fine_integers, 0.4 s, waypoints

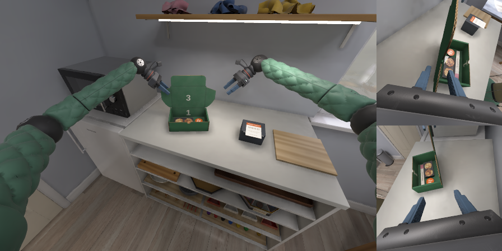R 944 -237 204, -2 71 -71, 100 2 -1, 71. L 946 123 194, 1 -71 -71, -100 -2 1, 40. Base. Head 0 38. Camera 153 -1 559, 78 0 -62, 0 -100 0
94358,-23718,20366,-17435,-17671,-7128,7091,94629,12280,19440,17813,-17401,7307,4031,0,0,0,-1,6625

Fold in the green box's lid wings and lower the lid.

100153,-19002,19025,-17432,-17707,-7171,7091,94583,10412,17782,17813,-17424,7335,31,-1,1,1,-12,6654
